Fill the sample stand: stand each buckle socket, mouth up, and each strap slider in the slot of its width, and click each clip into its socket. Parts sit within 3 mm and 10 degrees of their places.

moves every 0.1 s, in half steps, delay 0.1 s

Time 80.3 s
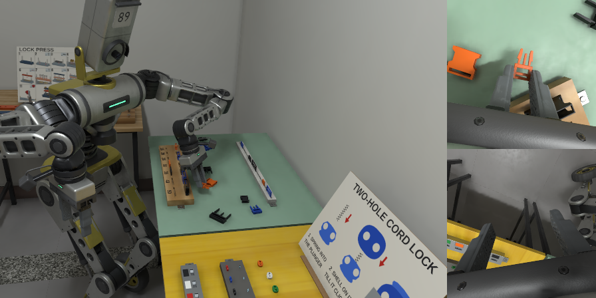C527 R423647431500600500424500565070e353605444 L491689552531594484460497408021e504635626

L497484559496484536500
L492486574496482546500
L482486588496478552500
L472484598498476555500
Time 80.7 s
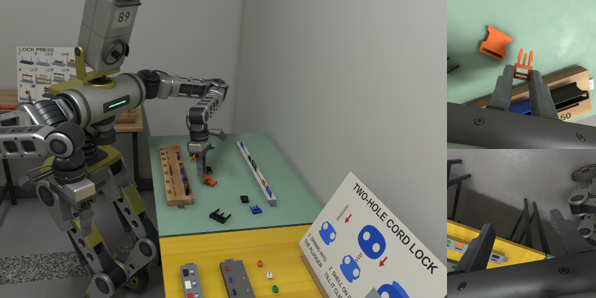C527 R423647431500600500424500565070e353605444 L489685567503599483475485404021e496629648

L460482604501476558500
L453480610503478558500
L443480616508478557500
L434478623510480557500
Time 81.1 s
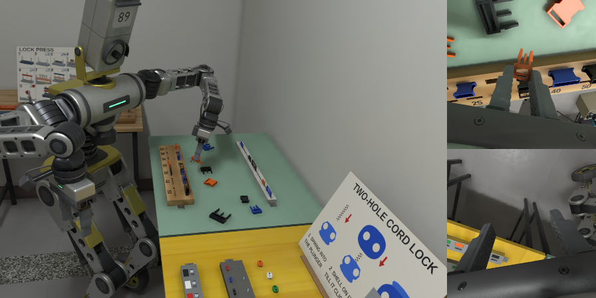C527 R423647431500600500424500565070e353605444 L480681590466592483500481402021e478621668

L425478627512482558500
L420478628514482556500e401458550
L423482614514486548500
L434488594512490539500
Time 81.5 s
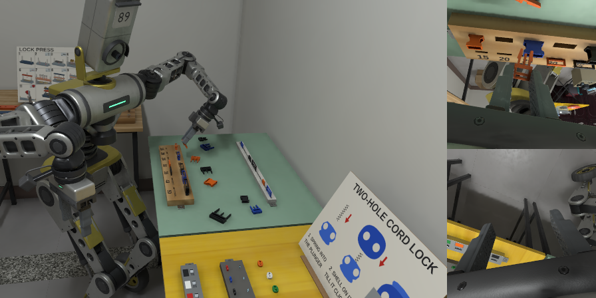C527 R423647431500600500424500565070e353606444 L464676616436575482518493402021e458612679

L453504565510494527500
L470516541506498518500
L487520520
L496516507
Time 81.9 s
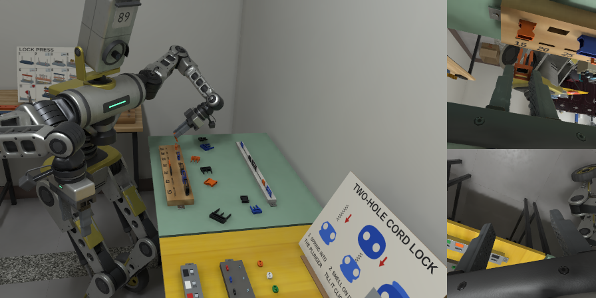C527 R423647431500600500424500565070e353605444 L458678625426566483522499402021e453609680

hold
hold
L500502500
hold
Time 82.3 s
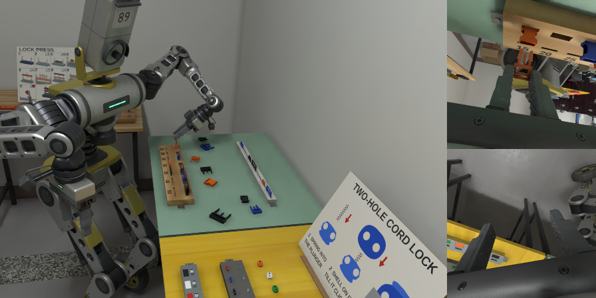C527 R423647431500600500424500565070e353605444 L457679626426566484522500402021e454609680

hold
L500504500
L500510500
L500512500
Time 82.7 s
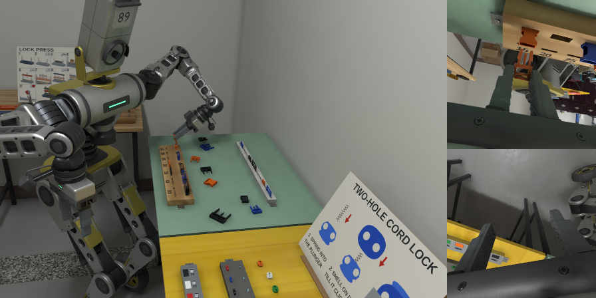C527 R423647431500600500424500565070e353605444 L457681626426566484522500402021e454609680

L500510500
L500506500
L498504500
L496504499
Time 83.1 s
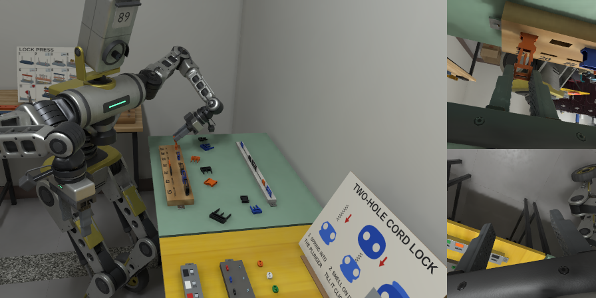C527 R423647431500600500424500565070e353605444 L457682625426566484522500402021e455609680

L494506499500500502500
L496506499497500512500
L502504500495500523500
L508500502493500529500
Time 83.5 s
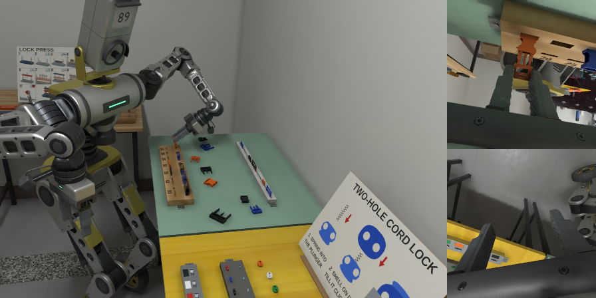C527 R423647431500600500424500565070e353605444 L457683625421559483522500402021e458611679

L508500502493500529500
L508502502494500527500
L508504502495500523500
L506506501497500514500
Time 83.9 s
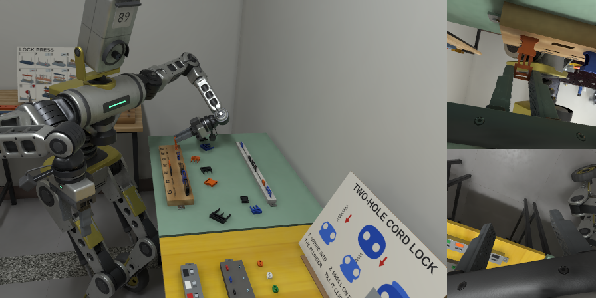C527 R423647431500600500424500565070e353605444 L459683626411541480522500402021e466616676

L502508500499500506500
hold
hold
hold
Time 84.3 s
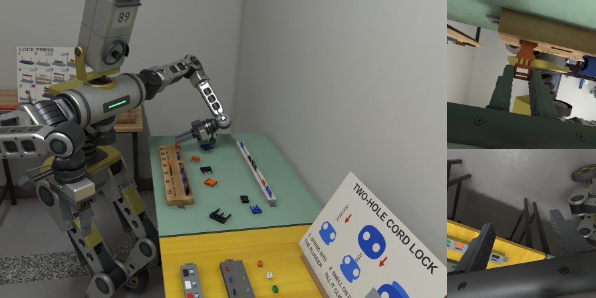C527 R423647431500600500424500565070e353605444 L459684626410539480522500402021e468617675

L500502500
L500504500
L500506500
L500506500
L500508500
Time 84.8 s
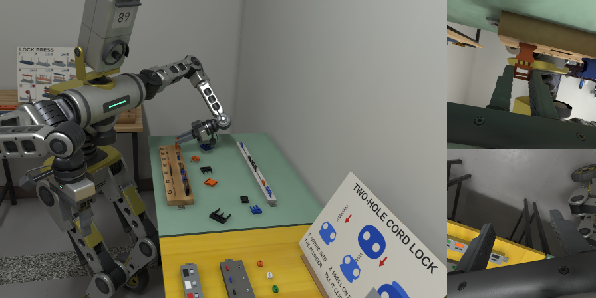C527 R423647431500600500424500565070e353605444 L459685626410539480522500402021e468618675

L500510500
L500512500
L500518500
L500522500
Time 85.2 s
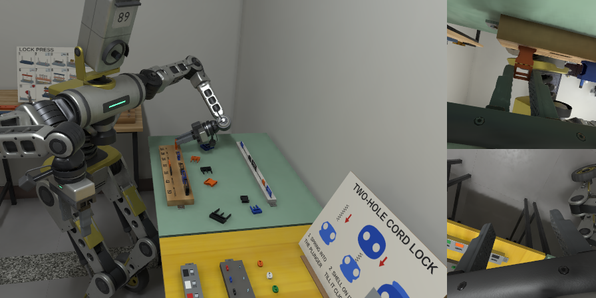C527 R423647431500600500424500565070e353605444 L459686626409537480521500402021e469618674

L500524500
hold
hold
hold
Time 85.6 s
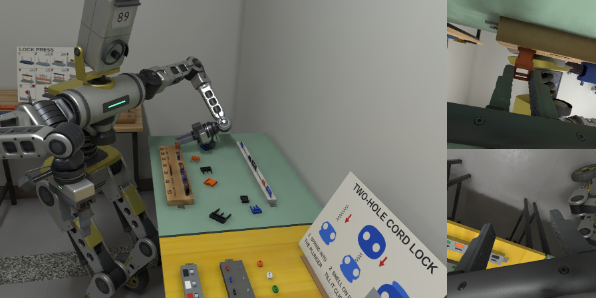C527 R423648431500600500424500565070e353605444 L459686626409535480521500402021e470619674

L500514500
L500506502502500490510
L500504502502500492508
hold
hold
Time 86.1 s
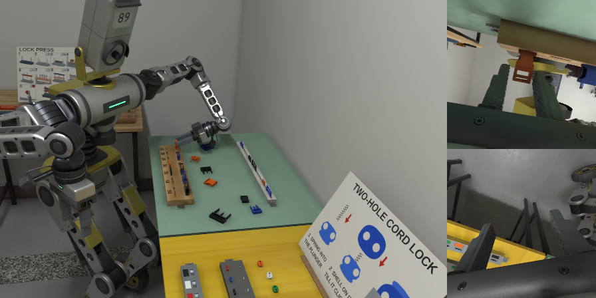C527 R423647431500600500424500565070e353606444 L459687626410538480521500402029e469618674

L502498500
L510490502
L518480502
L526472504
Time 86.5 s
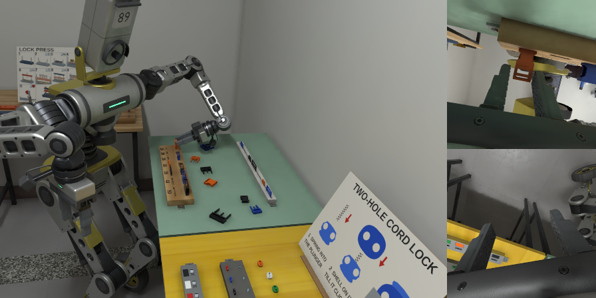C527 R423647431500600500424500565070e354605444 L460685626410539480521500402029e469618674

L532468505504498499500
L540480497514494493500
L548494486525488487500
L567504476539482480500
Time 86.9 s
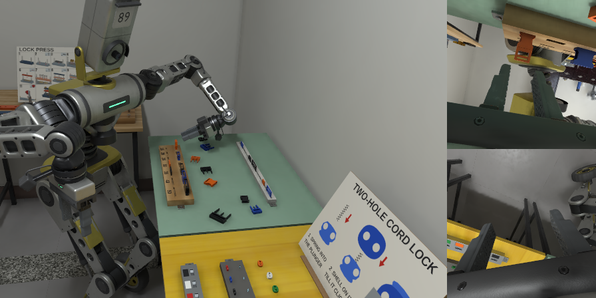C527 R423647431500600500424500565070e353605444 L468680626412544480524506403029e469617674

L587508468551474472488
L603510461559464466500
L612510459560454462500
L618510457558448460500
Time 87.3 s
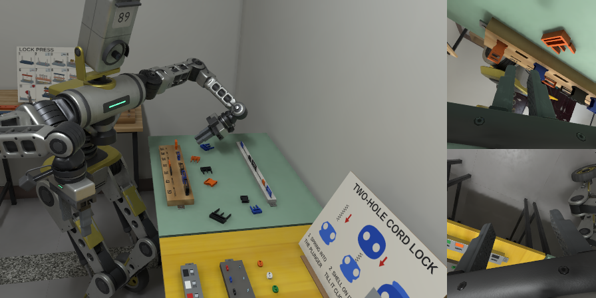C527 R423647431500600500424500565070e353605444 L487682619428568484548532419017e475621670

L620510457554444459500
L620508457548440458500e544508467
L620506457543436456500
L620504457537434455500
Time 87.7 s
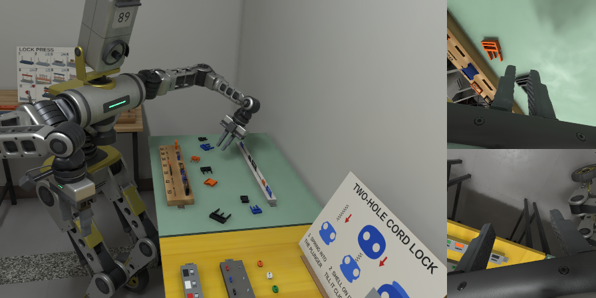C527 R423647431500600500424500565070e353605444 L512683610458590490585535461017e485623663

L615506460530434456500
L602504465523442460500
L584502472516452465500
L558502480508468473500
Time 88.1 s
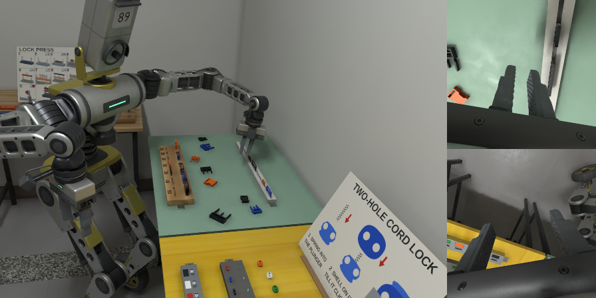C527 R423647431500600500424500565070e353605444 L535684601490599498599511508017e492625654

L533502489503480484500
L515500497502490492500
L506500499
hold
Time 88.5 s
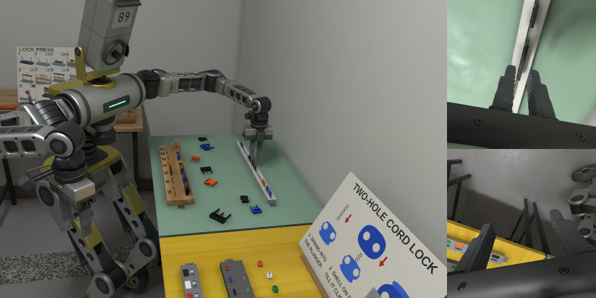C527 R423647431500600500424500565070e353605444 L542684599500600500598500522017e493625653

hold
L498512500
L500524502
L500540502
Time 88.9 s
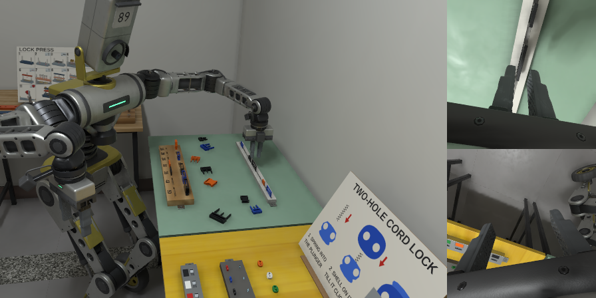C527 R423647431500600500424500565070e353605444 L542686599500600500598500521017e493626652

L500550502
L500544500
L500530500
L500514500
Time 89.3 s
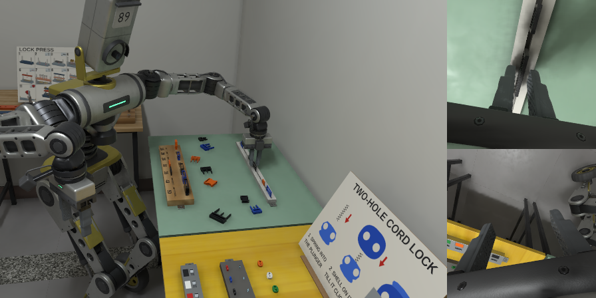C527 R423647431500600500424500565070e353605444 L542695599500600500598500521017e493628652

hold
L500500500
L500500500500500500483
hold
hold
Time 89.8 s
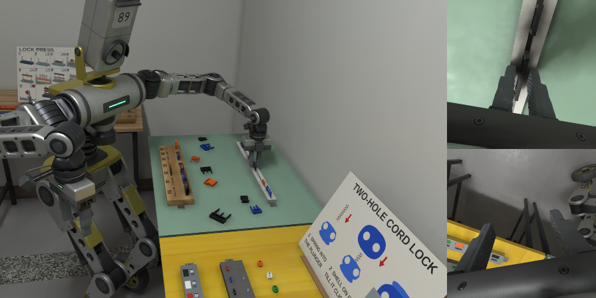C527 R423647431500600500424500565070e353605444 L542695599500600500598500521003e493628652

hold
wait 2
L500486500
L498470498
L495450495500500502500
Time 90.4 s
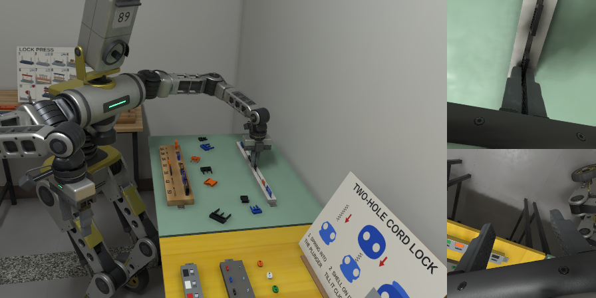C527 R423647431500600500424500565070e353605444 L542693599500600500598500521003e493627652

L486442491
L468448477499500504500
L448462460498500508500e502488498
L425472440498500510500e508490490
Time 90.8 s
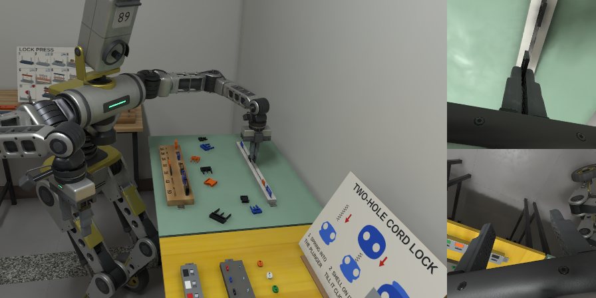C527 R423647431500600500424500565070e353605444 L537683596498600499598502521003e493625652

L408476426495500511500e512492484
L397480420495500513500
L394484417495500513500
L392490416495500513500
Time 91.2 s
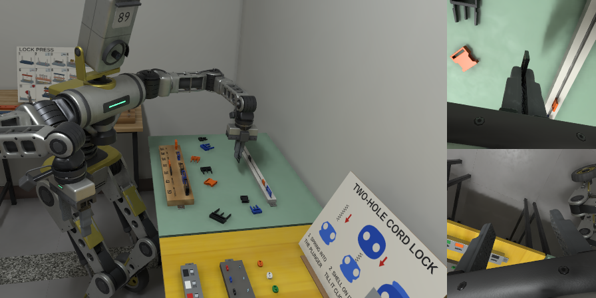C527 R423647431500600500424500565070e353605444 L517678580490599497597510521003e496624648

L392496416495500513500
L392504416495500513500
L394512415495500513500
L394518417493500513500
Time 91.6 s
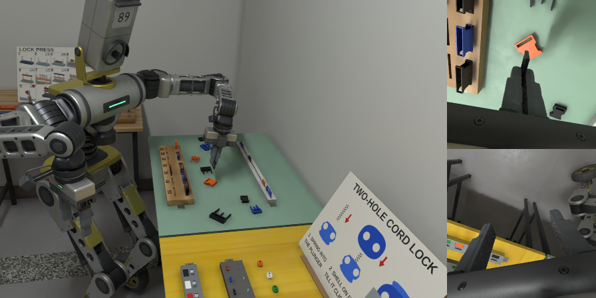C527 R423647431500600500424500565070e353605444 L494677563481598494596519521003e502628636

L397522420493500513500e521524425
L409524429495498511500e517522426
L425526440496498509500
L448532460496500507500
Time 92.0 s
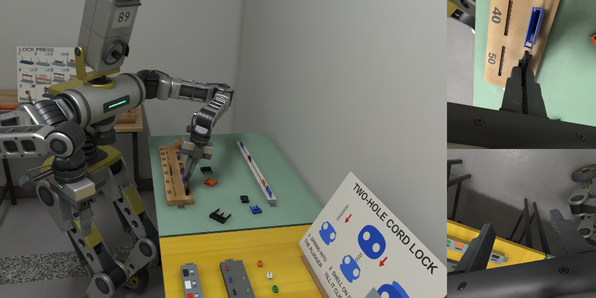C527 R423647431500600500424500565070e353605444 L473682547473596491594528520003e505633621

L468534477
L486528489
L497518497
L502510500
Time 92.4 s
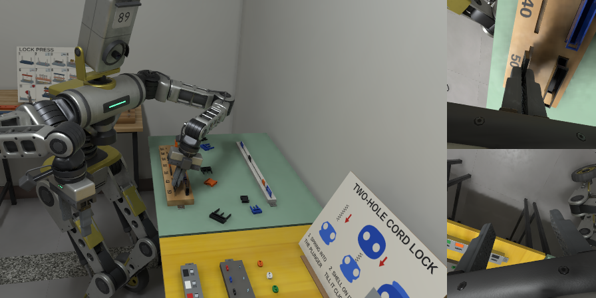C527 R423647431500600500424500565070e353605444 L467688542471595489593531520003e505637617

hold
L500500500
hold
L500500500
L500504500
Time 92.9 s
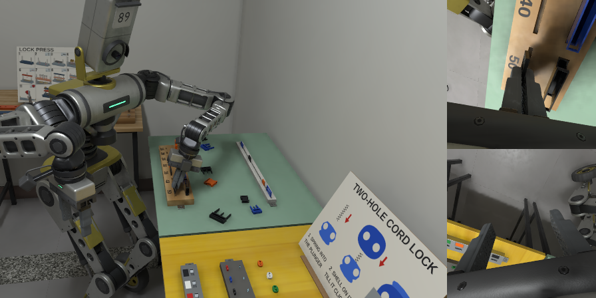C527 R423647431500600500424500565070e353605444 L467689542471595489593531520003e505637617

L502510498
L500510498
L500508500
L500506500
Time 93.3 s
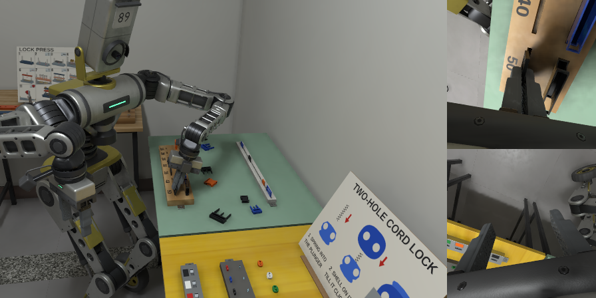C527 R423647431500600500424500565070e353605444 L467691542471595489593531520003e505638617

L502506502
L503504505
L505504507
L503502507505500489500
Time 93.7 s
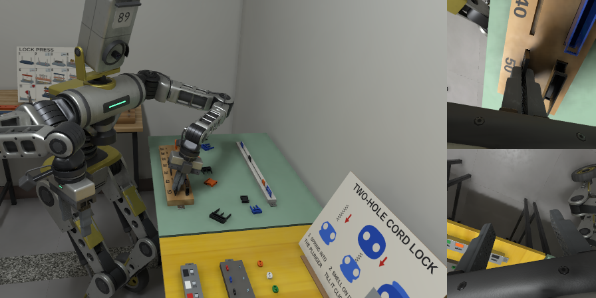C527 R423647431500600500424500565070e353605444 L468692543471595489593531520003e504638618

L500502502509500477500
L498502502512502472500
L498504500512500472500
L498504500510500474500
